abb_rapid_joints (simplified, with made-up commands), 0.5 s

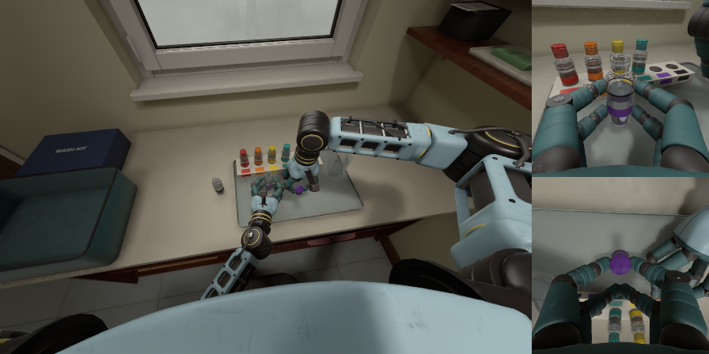R joints 77 50 -88 119 79 -87 -24, 401 -155 119, 1 0 -100, -6 100 0, 18, tips 19 -17 130, 19 17 130, -19 5 126, -19 -5 126. L joints -15 -2 -44 101 -75 -28 155, 448 -69 73, 94 -29 -19, -29 -96 0, 26, tips 19 21 130, 19 -21 130, -19 -22 130, -19 20 131. Torso joints 696. Base. Head -8 56. Camera 122 -12 604, 55 -8 -83, -14 -99 0
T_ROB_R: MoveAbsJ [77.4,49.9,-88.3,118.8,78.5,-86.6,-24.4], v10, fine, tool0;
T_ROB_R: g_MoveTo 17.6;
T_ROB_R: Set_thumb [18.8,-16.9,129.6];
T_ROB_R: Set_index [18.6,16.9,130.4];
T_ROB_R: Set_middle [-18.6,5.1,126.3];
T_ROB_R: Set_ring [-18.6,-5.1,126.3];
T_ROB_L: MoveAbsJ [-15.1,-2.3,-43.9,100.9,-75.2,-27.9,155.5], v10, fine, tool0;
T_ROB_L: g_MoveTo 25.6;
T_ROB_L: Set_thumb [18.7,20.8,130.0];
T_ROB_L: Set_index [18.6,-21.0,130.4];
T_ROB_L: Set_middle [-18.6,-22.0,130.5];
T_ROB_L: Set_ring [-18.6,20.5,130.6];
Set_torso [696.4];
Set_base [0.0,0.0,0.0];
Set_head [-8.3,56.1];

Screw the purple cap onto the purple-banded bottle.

T_ROB_R: MoveAbsJ [85.5,48.4,-85.5,118.7,87.5,-92.4,-95.0], v150, fine, tool0;
T_ROB_R: g_MoveTo 2.7;
T_ROB_R: Set_thumb [18.7,4.8,119.6];
T_ROB_R: Set_index [18.6,-16.9,110.5];
T_ROB_R: Set_middle [-18.6,-16.1,112.5];
T_ROB_R: Set_ring [-18.6,16.1,112.6];
T_ROB_L: MoveAbsJ [-9.5,-6.9,-52.9,91.5,-82.0,-36.1,163.7], v150, fine, tool0;
T_ROB_L: g_MoveTo 10.8;
T_ROB_L: Set_thumb [18.7,7.0,125.0];
T_ROB_L: Set_index [18.6,2.7,120.6];
T_ROB_L: Set_middle [-18.6,3.9,119.5];
T_ROB_L: Set_ring [-18.6,-3.5,120.2];
Set_base [-0.2,-0.1,0.0];
